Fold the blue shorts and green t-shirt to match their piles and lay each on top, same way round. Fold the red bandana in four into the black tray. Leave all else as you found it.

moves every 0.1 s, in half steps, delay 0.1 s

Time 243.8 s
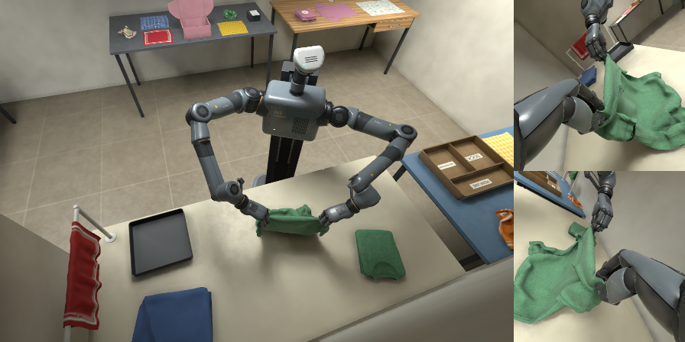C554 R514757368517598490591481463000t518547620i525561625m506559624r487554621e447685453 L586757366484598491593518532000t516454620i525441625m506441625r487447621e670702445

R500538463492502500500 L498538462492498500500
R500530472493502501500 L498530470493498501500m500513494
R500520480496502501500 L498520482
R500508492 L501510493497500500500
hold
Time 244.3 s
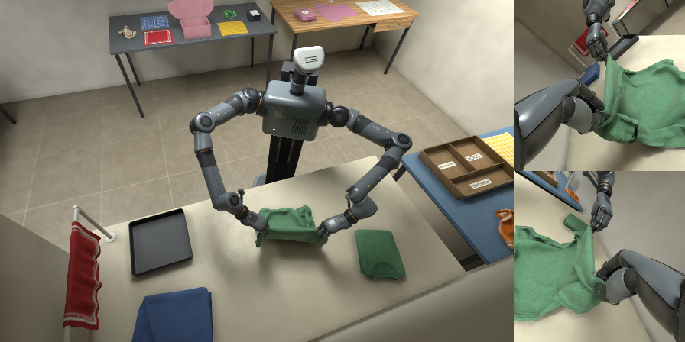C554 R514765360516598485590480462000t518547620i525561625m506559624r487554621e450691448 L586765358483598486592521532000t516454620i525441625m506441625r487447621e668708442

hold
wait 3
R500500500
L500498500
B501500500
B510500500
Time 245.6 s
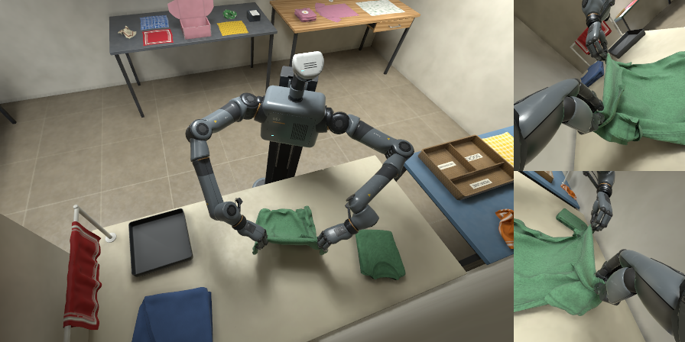C554 R511765343516598485590479462000t518547620i525561625m506559624r487554621e445691428 L582765341484598486592520533000t516454620i525441625m506441625r487447621e664708422

B537500500
B523500500
hold
hold
hold
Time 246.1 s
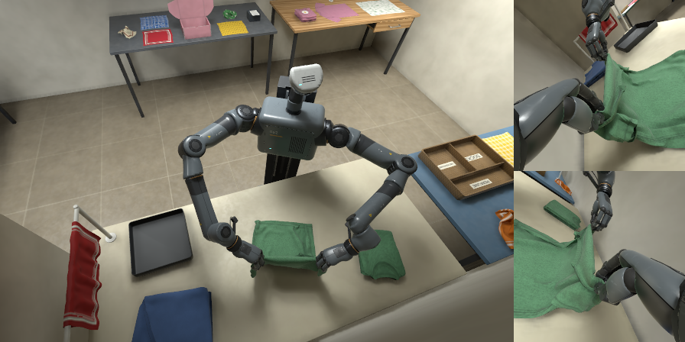C554 R508765329516598485590479463000t518547620i525561625m506559624r487554621e443691417 L579765327484598486592520533000t516454620i525441625m506441625r487447621e662708411

hold
hold
hold
hold
hold
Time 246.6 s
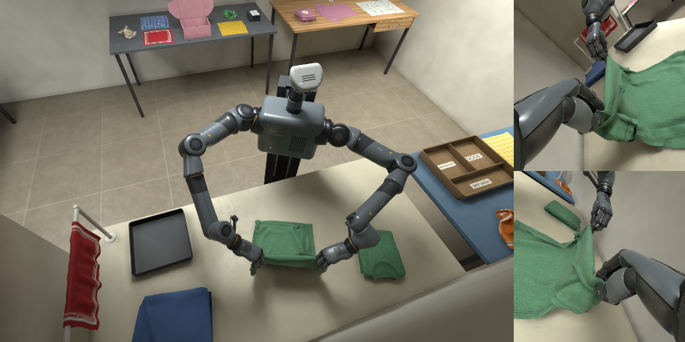C554 R508765329516598485590479463000t518547620i525561625m506559624r487554621e443691418 L580765328484598486592520533000t516454620i525441625m506441625r487447621e662708411

hold
hold
hold
hold
hold
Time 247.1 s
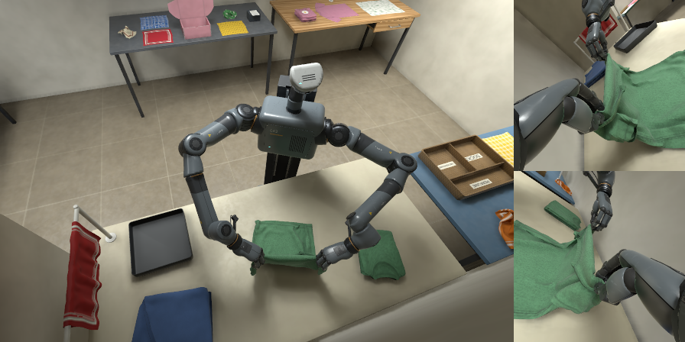C554 R508765330516598485590479463000t518547620i525561625m506559624r487554621e443691418 L580765328484598486592520533000t516454620i525441625m506441625r487447621e662708411

hold
hold
hold
R500508492499502501500 L500508492499498499500
R503518483496504501500 L503518483496496499500
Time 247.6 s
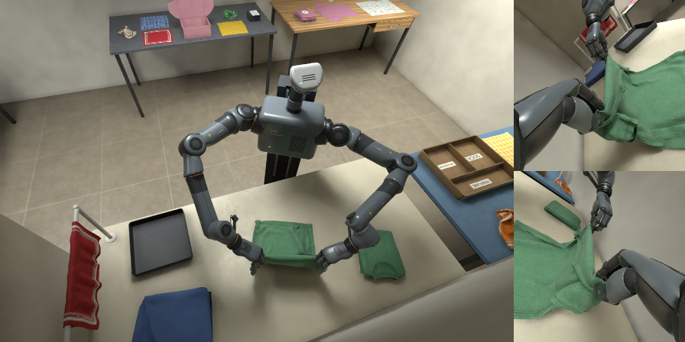C554 R508765330516598485590479462000t518547620i525561625m506559624r487554621e444692417 L580765328484598486592520533000t516454620i525441625m506441625r487447621e661708411

R504530476496508501500 L503528475494492500500
R503536469493510501500 L504536467494490500500
R504538465493510501500 L503538466493490499500
R503538466493510501500 L503538466491490497500
R504538467492510503500 L503538466491490497500
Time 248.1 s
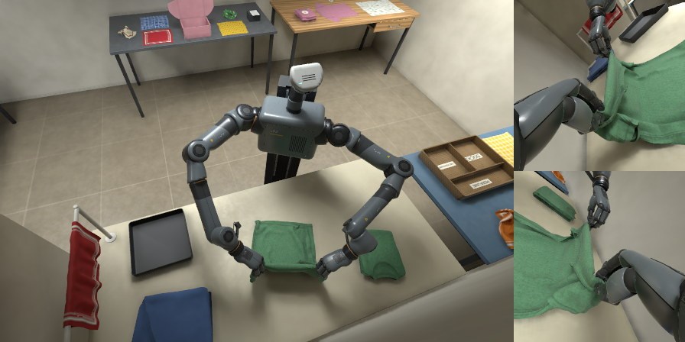C554 R509774321513597479587479456000t518547620i525561625m506559624r487554621e448700413 L581774319486597479590521539000t516454620i525441625m506441625r487447621e659715408

R504538467492510503500 L503536466492490500500
R504538467492510503500 L504538467492490500500
R504538465492510503500 L504538467493490499500
R504536465492512500500 L503538466492488500500
R504538467490512499500 L504538465489486500500
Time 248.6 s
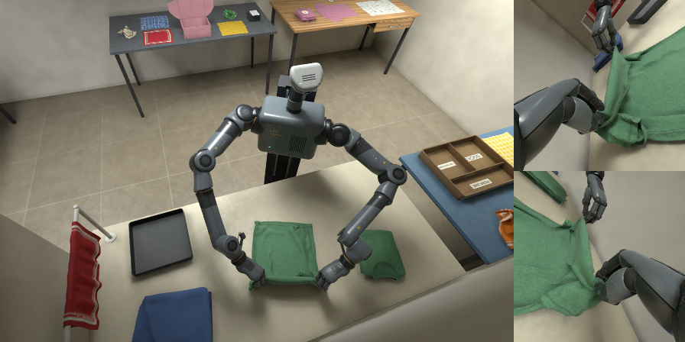C554 R510784311509595471583477450000t518547620i525561625m506559624r487554621e454711410 L582784310490595472586523546000t515454620i525441625m506441625r487447621e654722405

R504538467489514500500 L504540467489486500500
R505538466489514500500 L503538466489486503500
R505538466487514499500 L503538466489486503500
R505538466487514499500 L503538466489486503500
R505538466487514499500 L501540467487486501500
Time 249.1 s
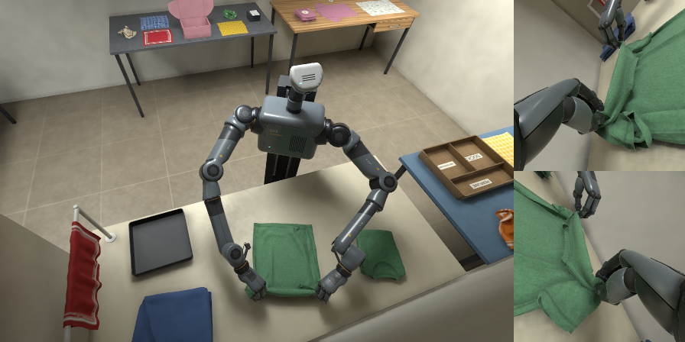C554 R511795302506592461576471442000t517547620i525561625m506559624r487554621e463726410 L583795300492592462579529554000t515454620i525441625m506441625r487447621e647735404

R504536467489514497500 L501536467487486501500
R503528475490510499500 L503530475490490501500
R503520483492508500500 L503520483493492501500
R501510493 L501510493
hold
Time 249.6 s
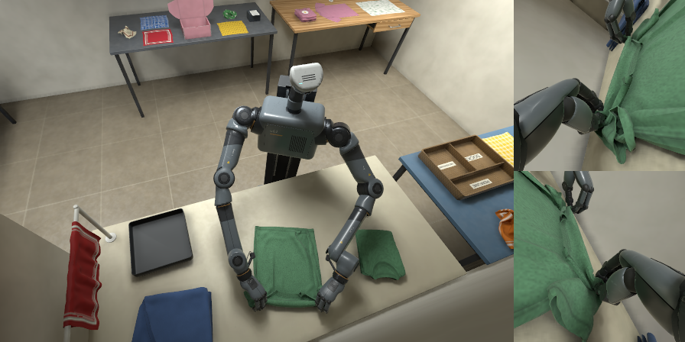C554 R512803295503588453569465437000t517547620i525561625m506559624r487554621e474737411 L583803293495589454572535559000t515454620i525441625m506441625r487447621e639745406

hold
hold
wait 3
R500500500t504523487i498480491m500490495r500502500 Lt506476486i498520491m500510495r500498500
Rt501503498i500493497m500501499r499510501 Lt503496497i500506497m500499498r499491500
Rt500479503i501509499m500512500r498517500 Lt502520503i501489500m500487500r498479501
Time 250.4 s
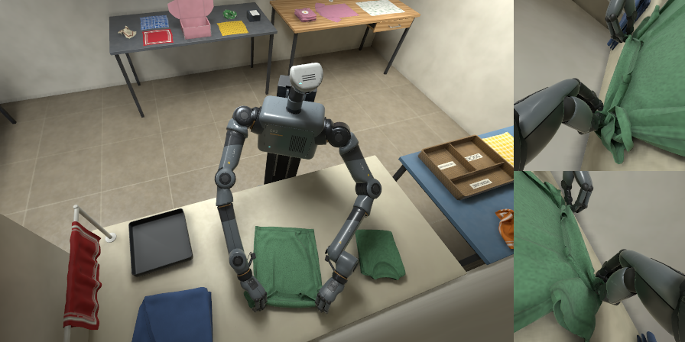C554 R512803295502588453569464437000t517547620i525561625m506560624r487555621e474737411 L583803293495588453572535559000t515454620i525441625m506441625r487447621e639746406

Rt499470504i501515500m500515500r498519500 Lt501528504i502483501m500485500r498482500
Rt500468503i502517500m500516500r499513499 Lt501531503i502481500m500484500r499489499
Rt499482501i501510500m500508500r499507499 Lt500517501i501490500m500492500r499493499
Rt500494500i500502500 Lt500509500i500497500m500497500
Rt500501500 L500500500t500505500i500501500
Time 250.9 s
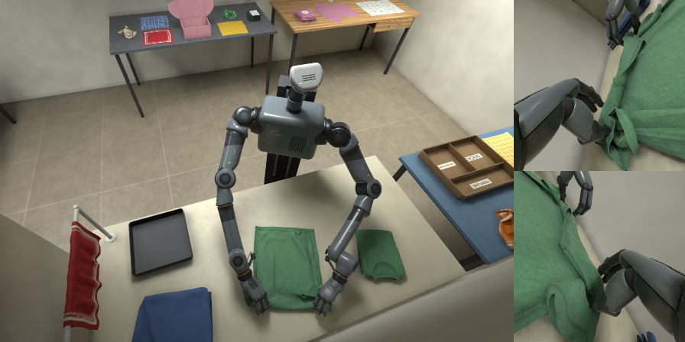C554 R512803294502588453569464437044t517516623i526577624m506577624r485575621e474737411 L583803293495588453572535559043t517483623i526423624m506423624r485426621e639746406

Rm500499500
Lt500503500
Lt500502500
Lt500501500
hold
Lt500500501
hold
Lt500500501
hold
Lt501500500
R500498500 L500498500
R500486500501502499500 L500488500500498503500t500499499
